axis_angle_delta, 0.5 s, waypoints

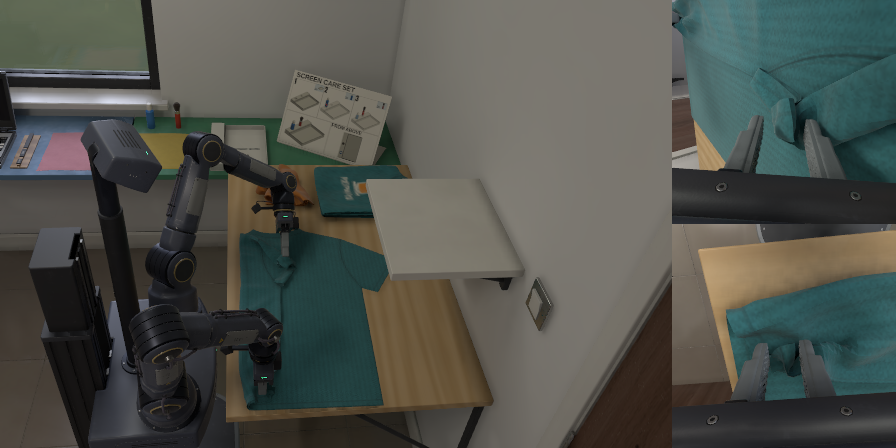R 295 -162 836, -1 0 -100, 3 100 0, 27. L 395 300 850, -2 -77 -64, 1 64 -77, 36. Base. Camera 223 -1093 2172, 17 74 -64, 98 -15 9

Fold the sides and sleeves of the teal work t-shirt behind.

right position: -0.1 0.0 -0.7
left position: 0.0 -0.4 -0.4; rotation: 0.36 -0.30 -0.88 0.4
base: 0.0 0.0 0.0
